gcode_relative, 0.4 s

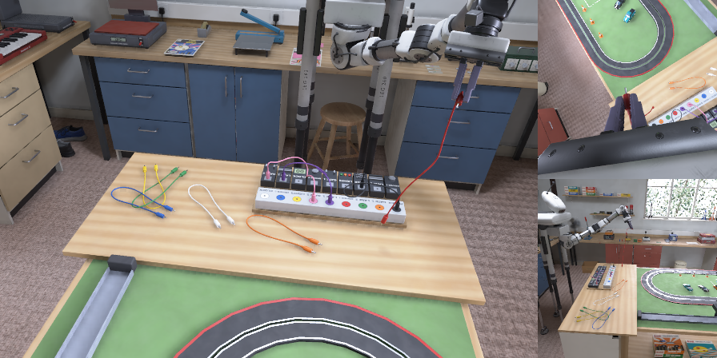R 895 223 526, 47 -15 -87, -31 -95 0, 12. Base. Camera 1771 -43 890, -80 -12 -58, -17 99 2

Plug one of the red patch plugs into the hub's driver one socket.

G91 G1 X0.0 Y0.0 Z0.0 A0.0 B0.0 C0.0 S0.0
